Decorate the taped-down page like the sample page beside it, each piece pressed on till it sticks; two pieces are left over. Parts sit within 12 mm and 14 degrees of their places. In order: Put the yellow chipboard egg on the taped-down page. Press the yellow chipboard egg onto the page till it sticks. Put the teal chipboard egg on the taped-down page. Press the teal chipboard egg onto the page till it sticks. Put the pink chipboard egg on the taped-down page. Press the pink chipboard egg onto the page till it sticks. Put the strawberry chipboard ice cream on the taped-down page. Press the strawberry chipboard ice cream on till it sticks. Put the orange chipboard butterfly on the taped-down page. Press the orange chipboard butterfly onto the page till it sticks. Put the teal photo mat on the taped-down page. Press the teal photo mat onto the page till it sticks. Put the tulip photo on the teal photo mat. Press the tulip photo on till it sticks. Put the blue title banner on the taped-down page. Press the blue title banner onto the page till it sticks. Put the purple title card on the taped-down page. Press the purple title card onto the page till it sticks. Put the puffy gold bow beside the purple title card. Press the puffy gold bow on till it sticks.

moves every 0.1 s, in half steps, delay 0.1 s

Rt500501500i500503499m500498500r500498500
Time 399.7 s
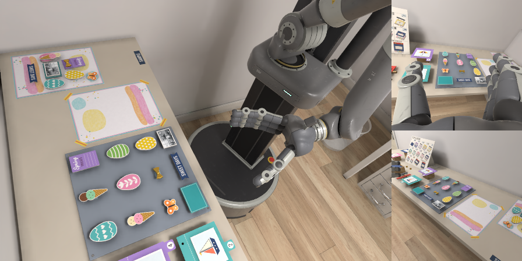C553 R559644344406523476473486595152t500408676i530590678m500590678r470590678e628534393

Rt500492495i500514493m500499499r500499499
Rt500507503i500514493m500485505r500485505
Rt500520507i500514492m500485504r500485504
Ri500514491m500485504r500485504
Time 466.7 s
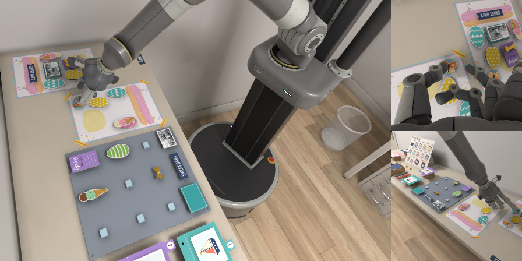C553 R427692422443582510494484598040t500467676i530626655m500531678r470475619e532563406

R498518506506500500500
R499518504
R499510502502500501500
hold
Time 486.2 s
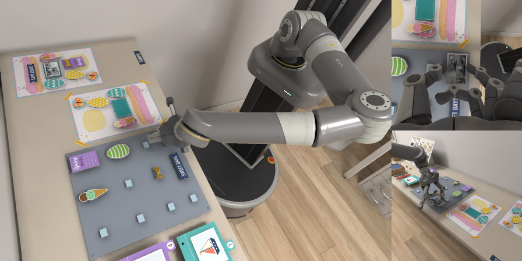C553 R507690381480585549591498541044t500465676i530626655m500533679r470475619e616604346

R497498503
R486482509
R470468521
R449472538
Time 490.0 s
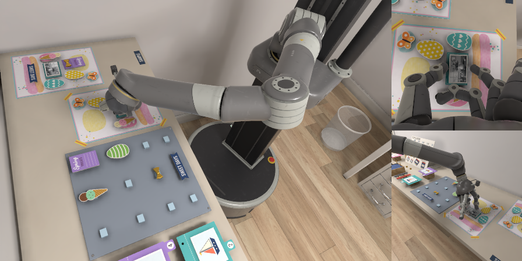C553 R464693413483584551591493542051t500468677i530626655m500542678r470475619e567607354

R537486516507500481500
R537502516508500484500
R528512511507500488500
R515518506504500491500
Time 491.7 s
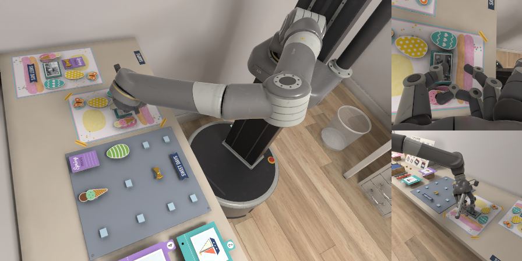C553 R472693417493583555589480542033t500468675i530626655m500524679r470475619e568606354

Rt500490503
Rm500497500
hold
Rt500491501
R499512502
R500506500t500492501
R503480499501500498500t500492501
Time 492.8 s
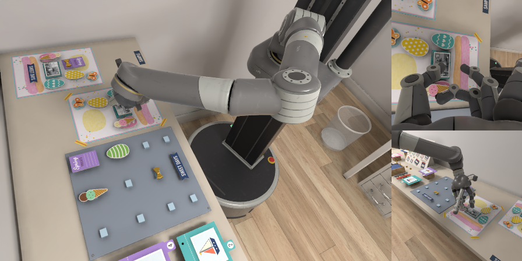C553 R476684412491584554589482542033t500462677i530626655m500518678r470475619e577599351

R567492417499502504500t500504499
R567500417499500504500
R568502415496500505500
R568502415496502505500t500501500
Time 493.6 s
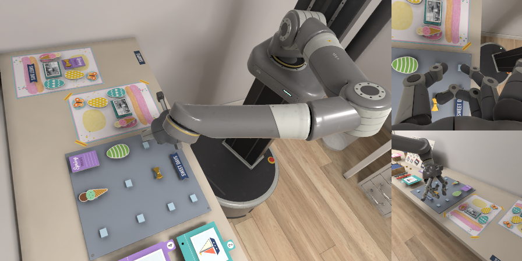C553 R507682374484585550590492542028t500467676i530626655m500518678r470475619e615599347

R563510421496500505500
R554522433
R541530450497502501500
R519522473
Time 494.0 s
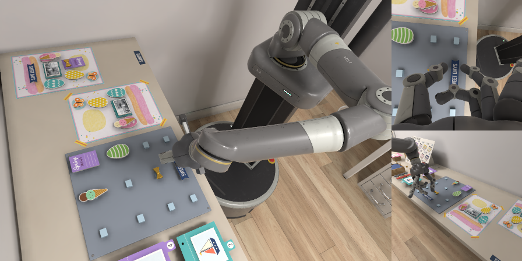C553 R520685358481586548591496542028t500467676i530626655m500518678r470475619e626603348

hold
R500500500
hold
R500502500
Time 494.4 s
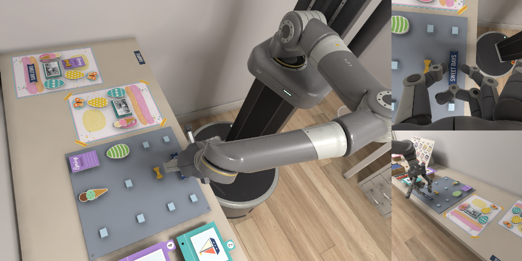C553 R521687356482586548591496542028t500467676i530626655m500518678r470475619e626604348

R499516502
R497530501
R498532499
R500526500
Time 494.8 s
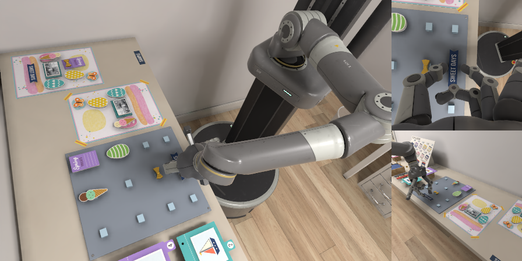C553 R521692356482586548591496541028t500467676i530626655m500518678r470475619e626607348

R501522503
R500518500
R502510501
R506502502
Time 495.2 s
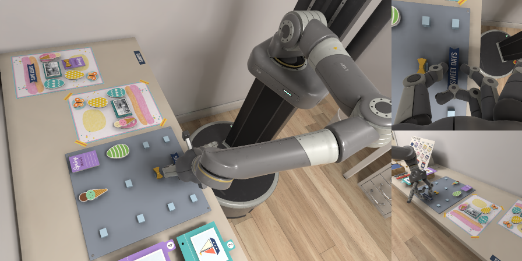C553 R521696356482586548591496542028t500468676i530626655m500518678r470475619e626609348

hold
R502502501500500500500
hold
Rt500501500
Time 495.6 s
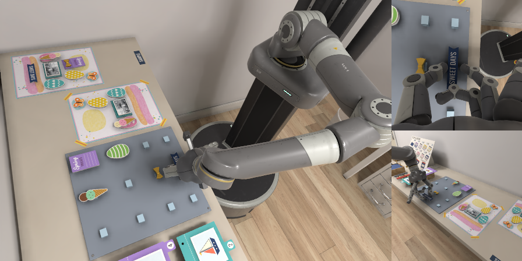C553 R522696356481586547591497542028t500467676i530626655m500518678r470475619e626609348

Rm500496500
Rm500495499
Rm500494498
Rt500502500m500494498
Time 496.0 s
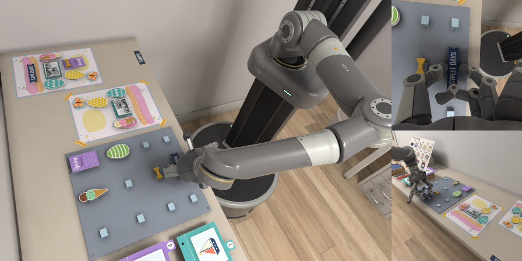C553 R522696356481586547591497542024t500467676i530626655m500514677r470475619e626609348

Rm500495499
Rm500495499
Rm500495499
Rt500503499m500494498
Rm500494497
Rm500494497
Rm500494497
Rt500504499
hold
R500500500
R500494500
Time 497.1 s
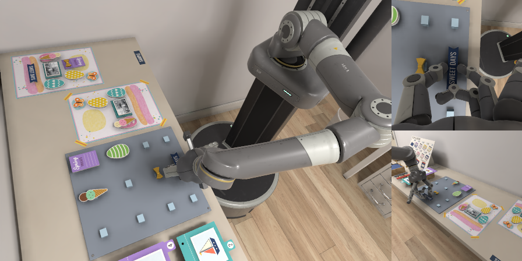C553 R522696356481586547591497542020t500467676i530626655m500510676r470475619e626609348

R500486500t500504500
R499474502
R500468500
R500478500
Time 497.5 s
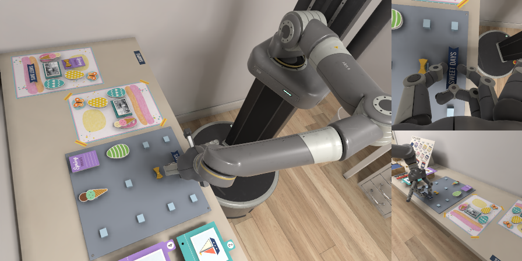C553 R522691356481586547591497542020t500467676i530626655m500510676r470475619e627606348

hold
hold
hold
R488480519
R476462540
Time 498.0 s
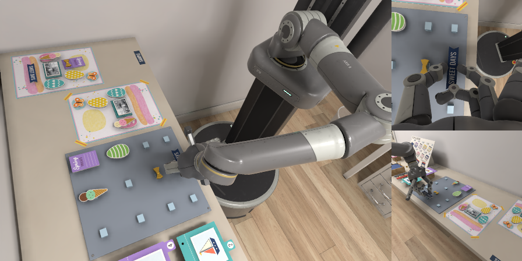C553 R522690356482586547591496542020t500467676i530626655m500510676r470475619e626604348

R459468566
R448486583500498500500
R443496591
R444498594
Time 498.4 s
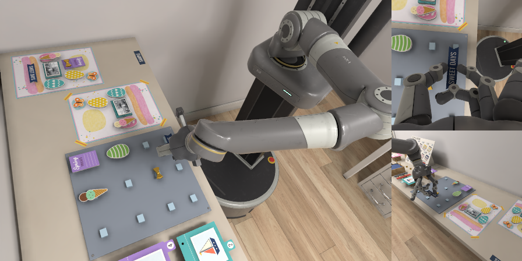C553 R512684372481586547590496542020t500467676i530626655m500510676r470475619e619600347

R444498594
R442500593
R442500593
R442500593
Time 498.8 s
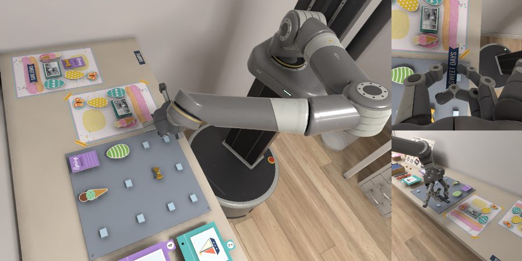C553 R499684393482586547590496542020t500467676i530626655m500510676r470475619e604598347

R444500594499498502500
R445502592
R448512583502498501500
R455526571
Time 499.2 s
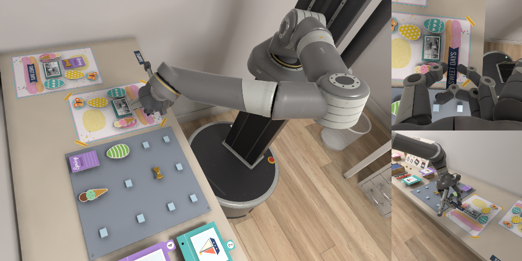C553 R486685413481586547590496543020t500467676i530626655m500510676r470475619e586596349

R472542545
R489550517
R497544501
R501532498
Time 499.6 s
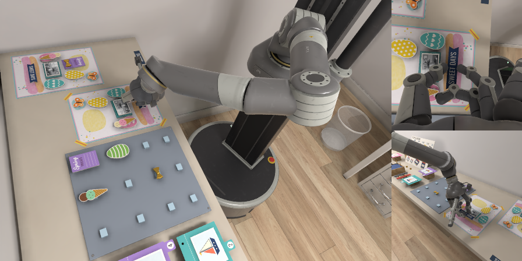C553 R481694421481586547590496544020t500467676i530626655m500510676r470475619e579602350

R502516501
hold
R501500498
hold
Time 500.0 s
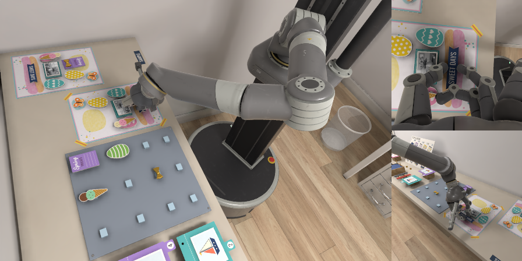C553 R481697421481586547590496544020t500467676i530626655m500510676r470475619e579603350

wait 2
Rt500500499m500503500
hold
Rt500501498
Rm500503499
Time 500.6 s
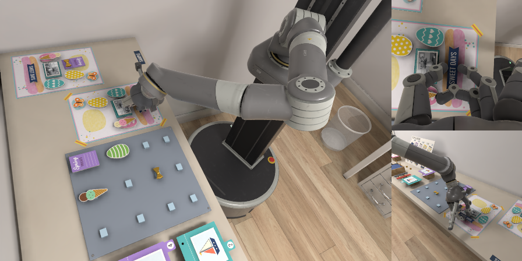C553 R481697421481586547590496544023t500467676i530626655m500513676r470475619e579603350

hold
Rt500500501m500503500
Rm500503501
hold
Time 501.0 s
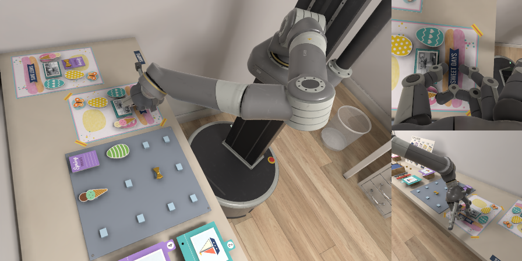C553 R481697421481586547590496544025t500468675i530626655m500516676r470475619e579603350

Rm500502501
Rm500501501
Rm500501501
Rm500501501
R502498501
R507482503504500491500
R514468508507500481500
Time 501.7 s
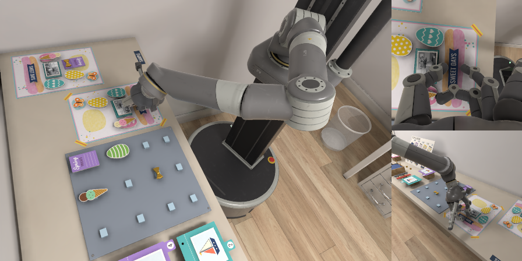C553 R482695421483586548590493544028t500468676i530626655m500519678r470475619e579602350

R522480511510500480500
R525502512509500482500
R517516507507500488500
R505520504
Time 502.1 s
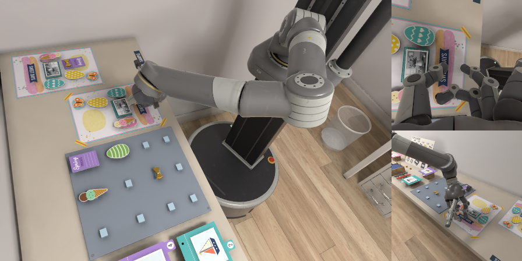C553 R487694424493584553588480543028t500468676i530626655m500519678r470475619e577602351

R502514501
Rt500498501
Rt500497501
Rt500496502
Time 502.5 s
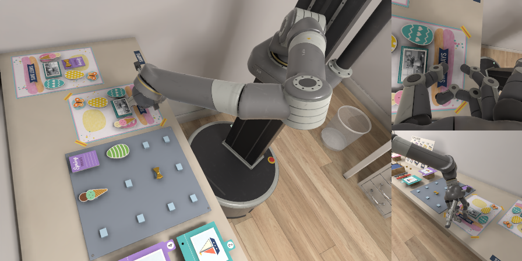C553 R487695424492584554588480543027t500468675i530626655m500519678r470475619e577603351

Rt500495502m500508500
R502510501t500494502m500509501
Rt500493502m500510501
Rm500510501
Rm500510500
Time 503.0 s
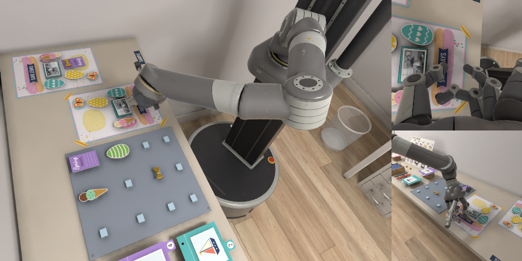C553 R487695424492584554588481543037t500468676i530626655m500528679r470475619e577603351

Rm500510500
Rm500510500
Rm500510500
Rm500510499
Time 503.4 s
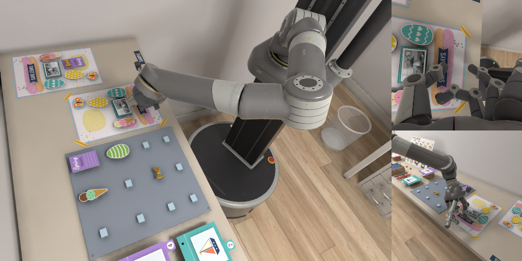C553 R487695424492584554588481543049t500468676i530626655m500540679r470475619e577603351

Rm500509499
hold
hold
Rt500494501
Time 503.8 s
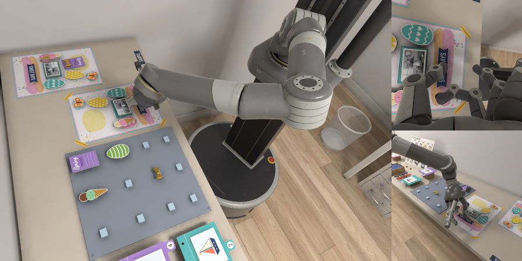C553 R487695424492584554588481543059t500468676i530626655m500550678r470475619e577603351

R500506500
R500484500499494497500
R497458497498486499500
R493444484497478501500t500501500
R486446469497470503500t500503499
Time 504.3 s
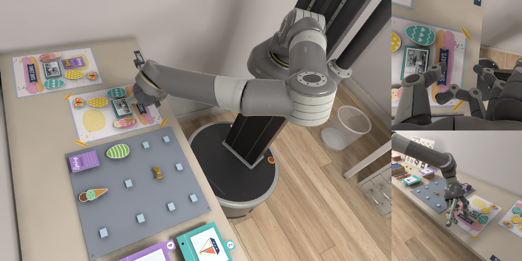C553 R486689423489585552585481550064t500463677i530626655m500550678r470475619e581595351

R475466454497464503500t500504499
R469484443497464503500
R468496440498464506500t500502500
R468500440496464505500
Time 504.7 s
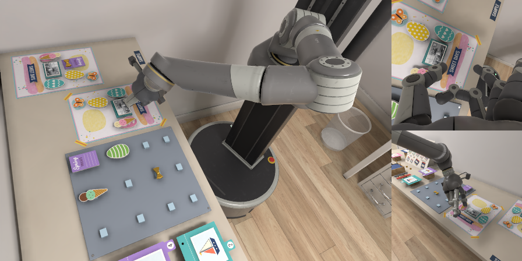C553 R480682412474586545569484571061t500466676i530626655m500550678r470475619e586587352

R468500440496464505500
R466500439496464505500
R466500438496464505500
R468500440496464505500
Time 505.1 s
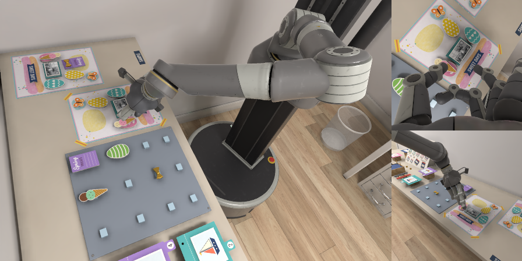C553 R473682398460586533547488587060t500467676i530626655m500550678r470475619e587580354

R467500442494464504500
R465500441494464504500
R466500439494464504500
R468500440496464505500
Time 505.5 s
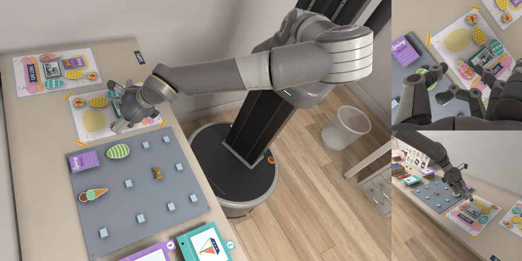C553 R465683384451585518522492597060t500467676i530626655m500550678r470475619e581570360

R467500442496464505500
R467500442494464504500
R465500441494464504500
R465500441494464504500
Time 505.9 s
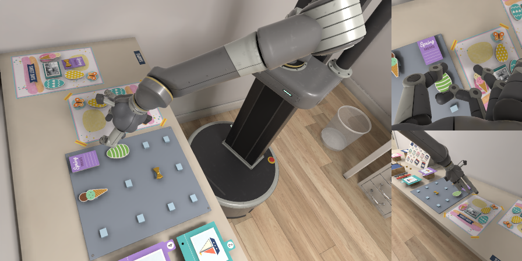C553 R457683371445584501494495600060t500467676i530626655m500550678r470475619e569560371

R468504445494466504500e422466579
R468506449495468502500e420476583
R471514452495470502500e414486589
R472520457495474502500e411500590
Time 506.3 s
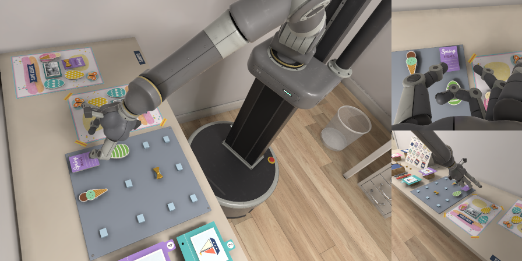C553 R450684358445582485470497595060t500467676i530626655m500550678r470475619e553556387

R479522466496480500500e425508578
R488510480496488500500e456506547
hold
hold
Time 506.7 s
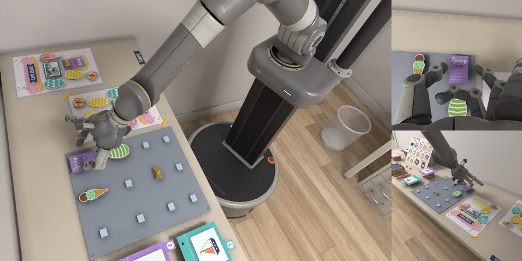C553 R447687352446581477458498591060t500467676i530626655m500550678r470475619e544557396

R500502500
hold
hold
R497516501
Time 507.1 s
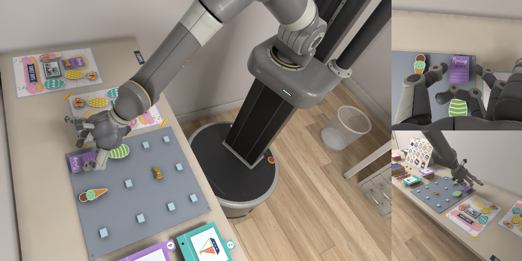C553 R447688352446581477458499591060t500467676i530626655m500550678r470475619e543557397

R495530502500502500500
R496534500
R499526497
R502522501
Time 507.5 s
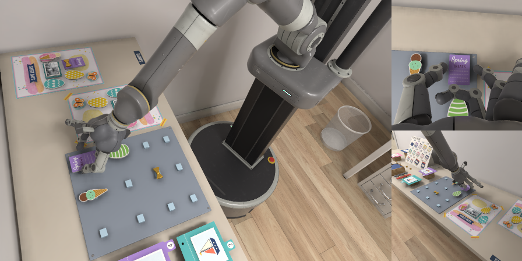C553 R446694352446581477459499591060t500467676i530626655m500550678r470475619e538561399

R499516502
R499510504
R498502506
hold
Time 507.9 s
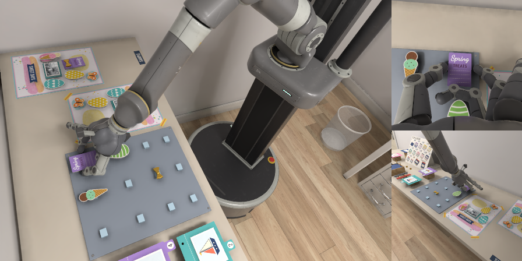C553 R446696353446581477459499591060t500467676i530626655m500550678r470475619e535563401

R499502502t500501500
Rt500502499
Rt500503499
Rt500502499m500494500
Rt500503500
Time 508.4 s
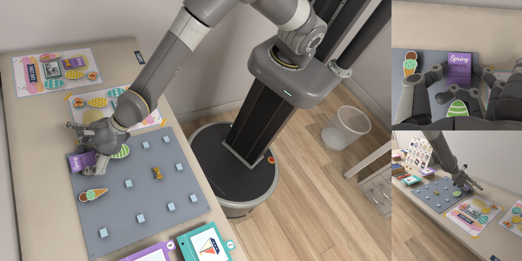C553 R446696353446581477459499591059t500467676i530626655m500549678r470475619e535563402

Rm500494500
Rt500503500m500495500
Rt500503500m500495500
Rm500495500
Rt500504499m500495500
Rm500494500
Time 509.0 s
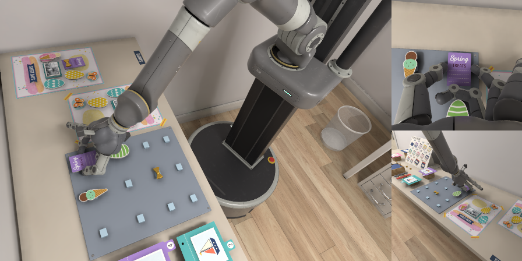C553 R446696353446581477459499591052t500467676i530626655m500542678r470475619e535563402

hold
Rt500505498m500493499
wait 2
R500494500
R500486500t500506499
R500472500
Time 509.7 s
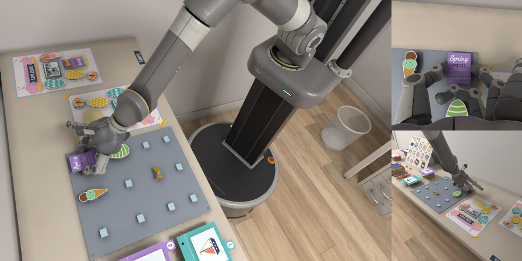C553 R446695353446581477459499591052t500467675i530626655m500542678r470475619e536562401

R500468500
R501476498
hold
hold
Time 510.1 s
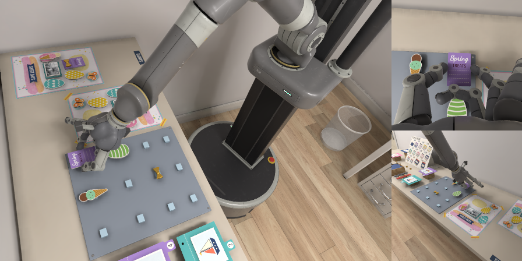C553 R446690353446581477459499591052t500468676i530626655m500542678r470475619e540559398

hold
R502482518
R502466539
R501468563500498500500
